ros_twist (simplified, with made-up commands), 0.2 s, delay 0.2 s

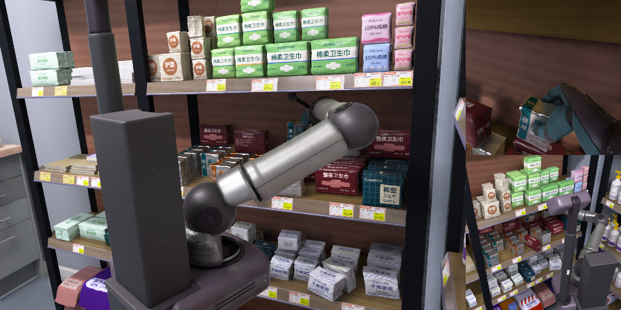R 676 237 1072, 13 66 -74, 83 33 44, 36, tips 15 19 125, 21 70 125, 4 69 125, -13 65 122, -27 66 109. Base. Camera -391 -607 1330, 64 73 -25, 74 -67 -7

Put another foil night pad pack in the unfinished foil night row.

twist: {linear: {x: -0.033, y: 0.013, z: 0.024}, angular: {x: 0.45, y: -0.40, z: 0.37}}
gripper: {position: 0.021}
thumb: {thumb_x: 0.000, thumb_y: 0.000, thumb_z: 0.000}
index: {index_x: 0.000, index_y: 0.000, index_z: 0.000}
middle: {middle_x: 0.000, middle_y: 0.000, middle_z: 0.000}
ring: {ring_x: 0.000, ring_y: 0.000, ring_z: 0.000}
little: {little_x: 0.000, little_y: 0.000, little_z: 0.000}
cmd_vel: {linear: {x: 0.000, y: 0.000}, angular: {z: 0.00}}
